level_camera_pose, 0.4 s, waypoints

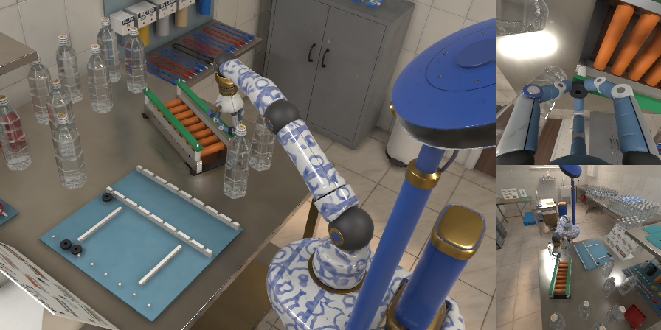R 43 1063 1391, 15 99 -1, -34 7 94, 23, tips 0 -19 145, 17 8 145, -17 11 146. Base. Camera 1200, 6 66 75, 100 -9 0
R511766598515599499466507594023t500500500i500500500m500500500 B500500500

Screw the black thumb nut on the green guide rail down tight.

R511765598515599498552494585008t500511495i482493491m518488489
